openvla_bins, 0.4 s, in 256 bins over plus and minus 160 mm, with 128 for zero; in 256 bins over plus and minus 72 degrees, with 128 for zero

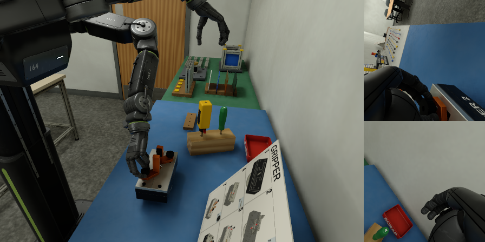R 94 -261 690, -1 86 51, 99 -5 12, 58, tips 12 4 105, 18 74 106, 3 75 106, -11 75 102, -23 77 91. L -112 150 639, 40 86 32, 36 -47 80, 20, tips 14 -25 104, 20 -58 105, 5 -58 105, -9 -34 48, -18 -34 44. Base. Camera 570, 3 -86 -51

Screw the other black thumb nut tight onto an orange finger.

128 128 129 128 128 128 185 128 128 128 128 128 128 128 128 128 128 128 128 128 128 128 127 129 127 130 72 95 73 129 140 131 129 122 130 128 122 130 128 128 128 128 128 128 128 128 128
